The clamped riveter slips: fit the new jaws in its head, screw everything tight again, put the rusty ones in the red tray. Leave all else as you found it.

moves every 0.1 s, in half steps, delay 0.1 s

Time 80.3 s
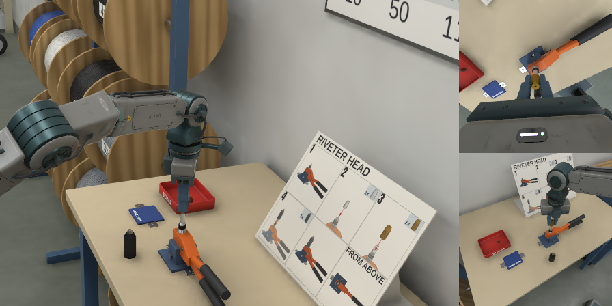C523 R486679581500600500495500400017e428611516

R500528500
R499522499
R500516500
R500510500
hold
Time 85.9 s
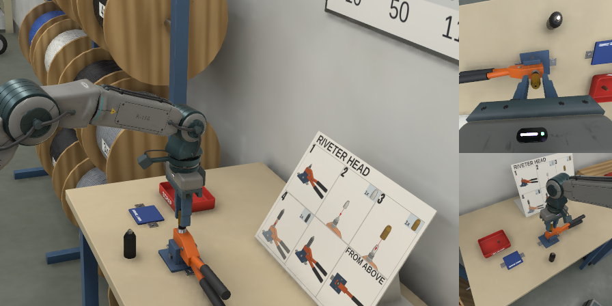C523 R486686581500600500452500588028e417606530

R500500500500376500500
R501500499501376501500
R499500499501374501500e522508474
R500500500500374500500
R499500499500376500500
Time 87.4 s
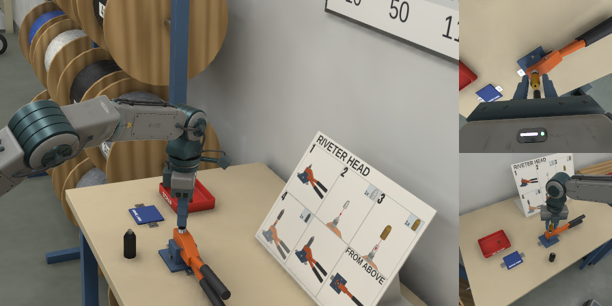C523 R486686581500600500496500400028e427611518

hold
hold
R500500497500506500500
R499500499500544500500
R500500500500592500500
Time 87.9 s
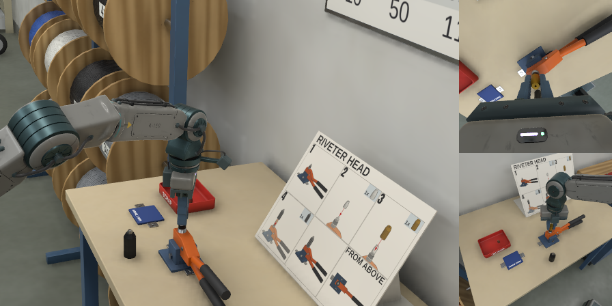C523 R486686581500600500491500400018e427611518

R500500500500620500500e488490513
R500500500500624500500
R500500500500624500500
R500500500500626500500
R500500500500626500500
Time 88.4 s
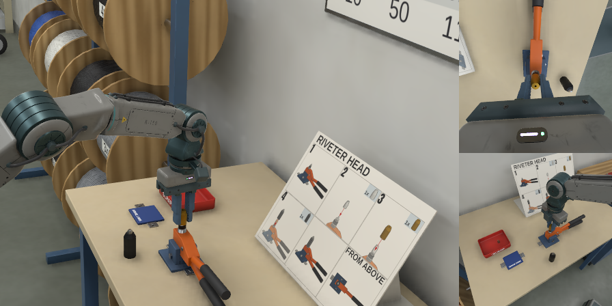C523 R486686581500600500409500458018e424609521

R501500501500626500500
R501500501500624500500
R501500501500624500500
R501500501499626501500
R501500501499626501500
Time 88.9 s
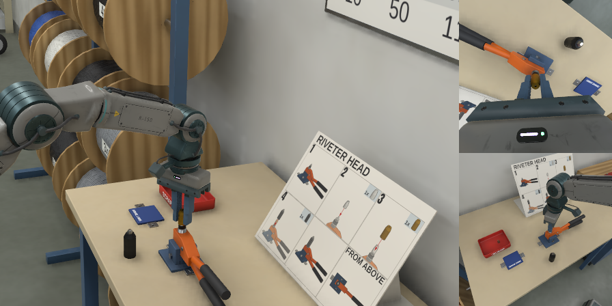C523 R485686581500600501423500563018e419606527

R503500500500626500500
R503500500500624500500
R503500500500624500500
R503500500500626500500
R501500501500626500500e489504517
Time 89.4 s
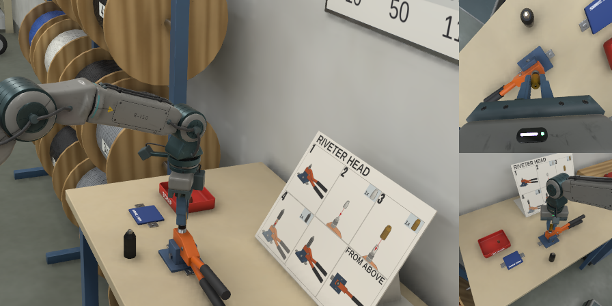C523 R485686581500600500523500597018e415606533

R501500501500626500500
R501500501500624500500
R503500500500624500500
R503500500500626500500
R501500501500620500500
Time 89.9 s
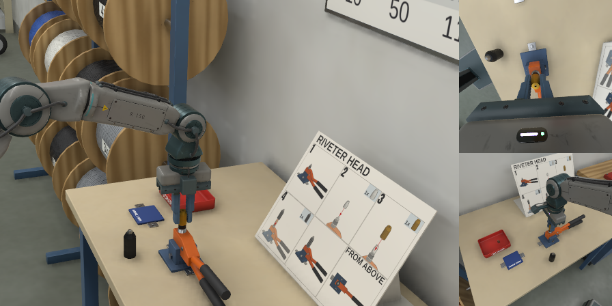C523 R486686581500600500598500522018e411607538

R501500501500580500500
R501500501500534500500
hold
hold
R500500500500500500500
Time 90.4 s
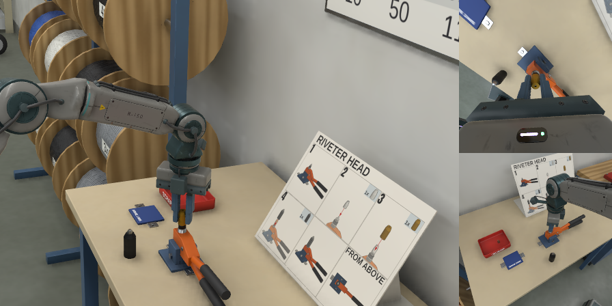C523 R486686581500600500596500474018e409607542

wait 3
R500500500500498500510
hold
R500500500500500500500
hold
R500500500500498500500
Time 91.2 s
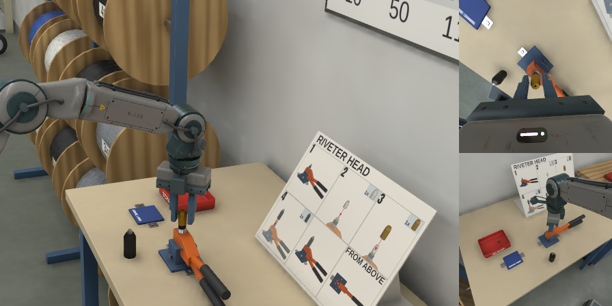C523 R486686581500600500597500474028e409607542

R500500500500462500500
R500500500500416500500
R501500499500384500500
R501498499500376500500
R500498500500374500500
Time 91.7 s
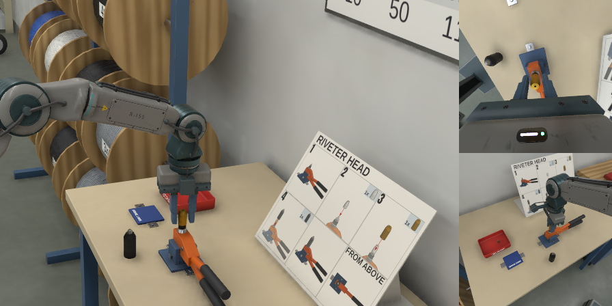C523 R486687581500600500594500534028e411607539

R500498500500374500500
R500500500500376500500
R500500500500376500500
R499500499500374500500
R499500499500374500500
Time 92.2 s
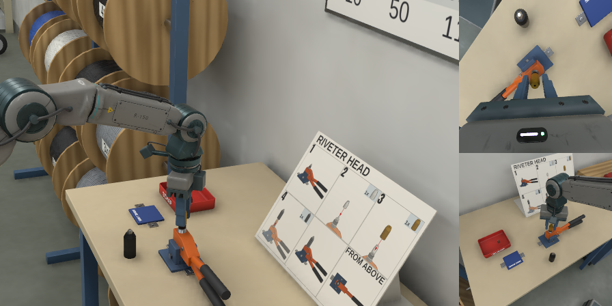C523 R486686581500600500511500599028e415606534

R501500499500376500500
R500500500500376500500
R500500500500374500500
R500500500500374500500
R501500499500376500500
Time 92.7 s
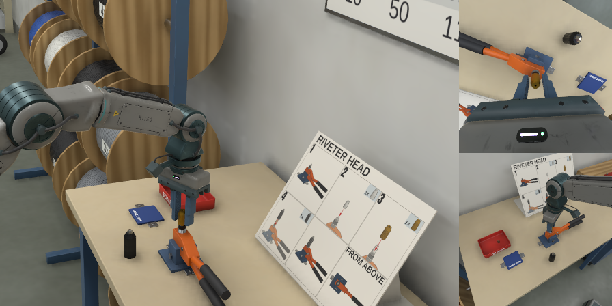C523 R486686581500600500415500553028e419606528

R500500500500376500500
R499500499500374500500
R500500500500374500500e521512475
R500500500500376500500
R500500500500376500500
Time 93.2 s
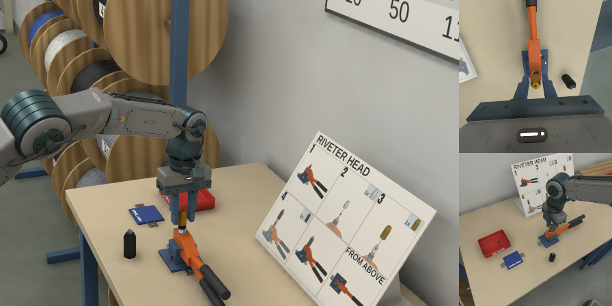C523 R486686581500600500416500447028e423609522

R500500500500374500500
R500500500500376500500
R500500500500410500500
R499500499500458500500
hold
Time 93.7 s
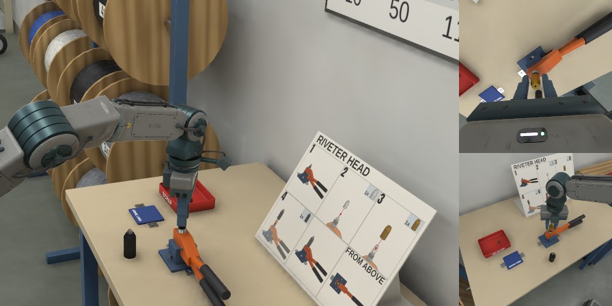C523 R486686581500600500495500400028e427612518

R500500500
R500500500500502500472
hold
R500500500
hold
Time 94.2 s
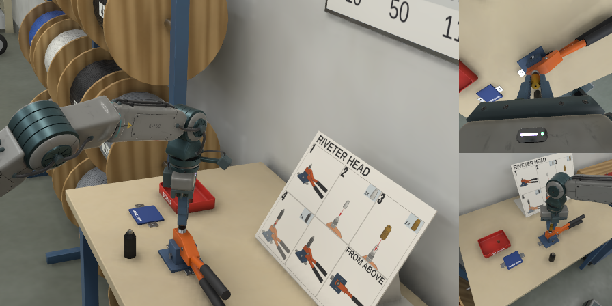C523 R486686581500600500495500400018e427612518

R500500500500502500500
R500500500500536500500
R500500500500584500500
R500500500500616500500
R500500500500624500500
R500500500500624500500
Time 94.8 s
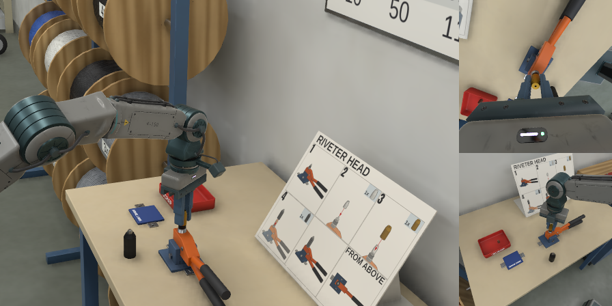C523 R486686581500600500439500421018e425610520

R500500500500624500500
R501500501500626500500e488492516
R501500501500626500500
R501500501500626500500
R501500501500624500500
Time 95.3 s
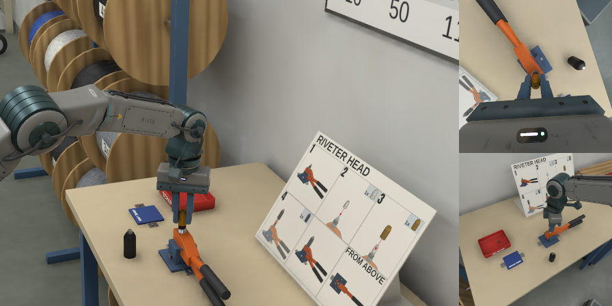C523 R486686581500600501402500520018e421607525

R501500501500624500500
R501500501500626500500
R503500503500626500500
R503500503500624500500
R503500503500624500500
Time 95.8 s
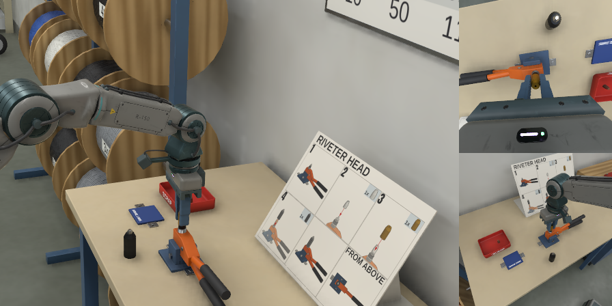C523 R485686581500600500475500597018e417606530

R504500501500626500500
R504500501500626500500
R503500500500626500500
R503500500500624500500
R501500501500624500500
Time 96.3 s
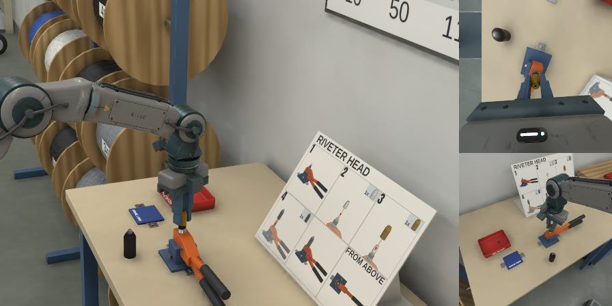C523 R485687581500600500576500565017e412606537

R501500501500626500500
R501500501500624500500
R501500501500590500500
R501500501500542500500
hold
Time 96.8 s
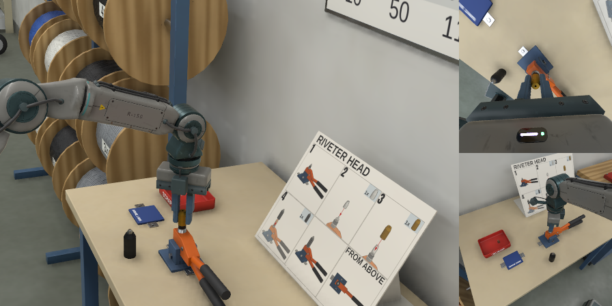C523 R486687581500600500597500475017e409608542

hold
R501500501500498500511
hold
hold
hold
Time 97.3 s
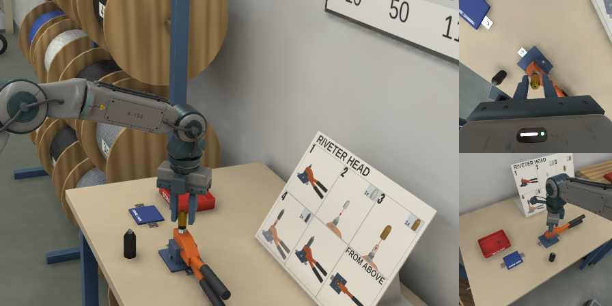C523 R486687581500600500597500474028e409608543

hold
R500500500500464500500
R499500499500416500500e514494477
R500500497500384500500
R500500497500376500500
R500500500501374501500
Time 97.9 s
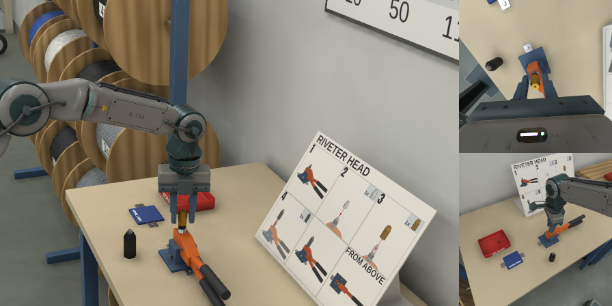C523 R486687581500600500597500523028e411607539

R500500500501376501500
R501498499500376500500
R500500500500374500500
R500500500500374500500
R501500499500376500500
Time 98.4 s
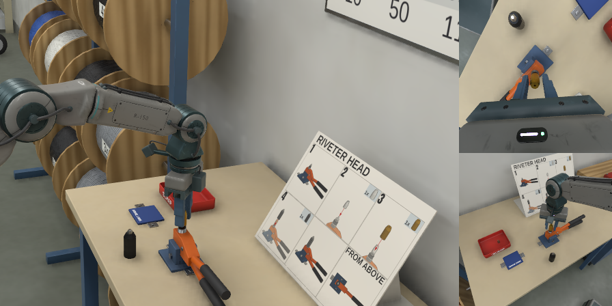C523 R486687581500600500522500598028e415606533

R499500499500376500500
R499500499500374500500
R500500500500374500500
R501500499500376500500
R500500500500376500500
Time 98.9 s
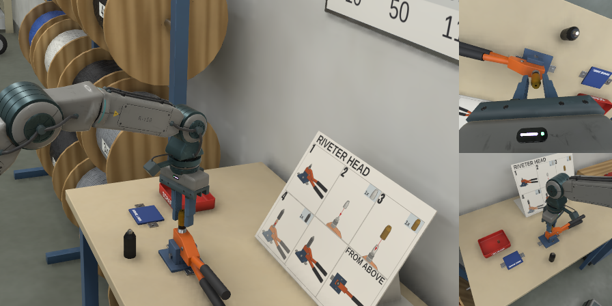C523 R486687581500600500422500562028e419607528

R500500500500374500500
R500500500500374500500
R500500500500376500500
R500500500500376500500e522512474
R500500500500374500500
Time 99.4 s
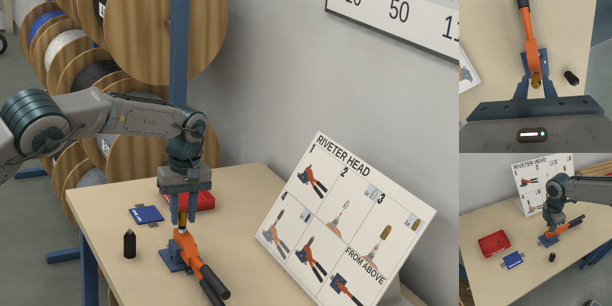C523 R486686581500600500410500457028e423609523

R500500497501374501500
R499500499501376501500
R500500500500412500500
R500500500500458500500
hold
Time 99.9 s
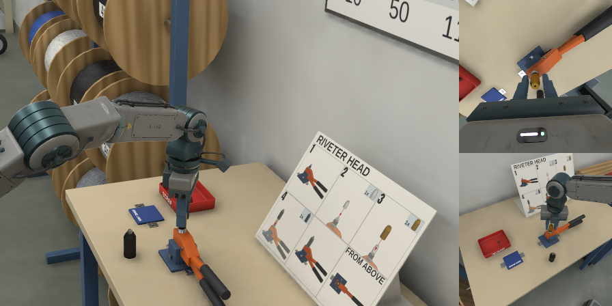C523 R486686581500600500491500400028e428612518

hold
R500500500500502500472
hold
hold
hold
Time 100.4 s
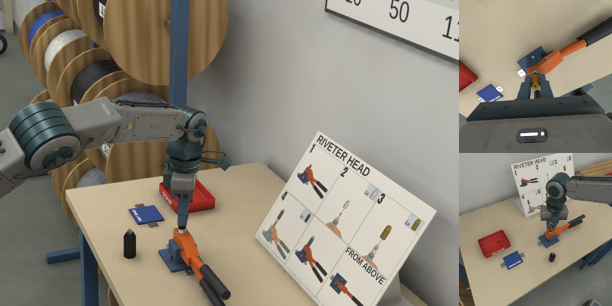C523 R486686581500600500495500400018e428612517

R500500500500502500500
R500500500500536500500
R500500500500584500500
R500500500499616499500
R500500500499624499500
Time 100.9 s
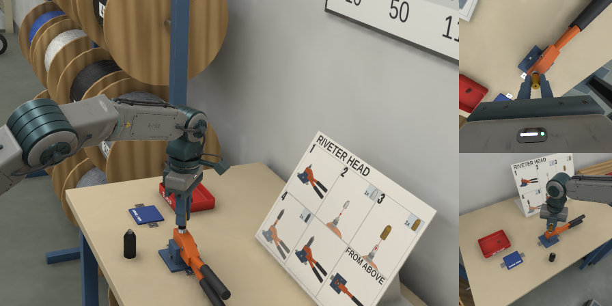C523 R486686581500600500458500409017e427611519

R500500500500624500500
R501500501500624500500
R501500501499624499500
R501500501500626500500
R501500501500626500500
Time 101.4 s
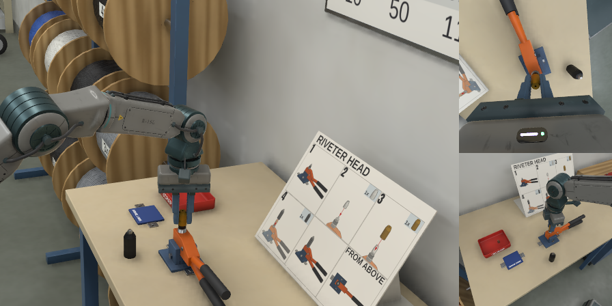C523 R486686581500600500400500497017e422608524

R501500501500626500500
R503500503500624500500
R503500503500624500500
R503500503500626500500e489500517
R503500503500626500500
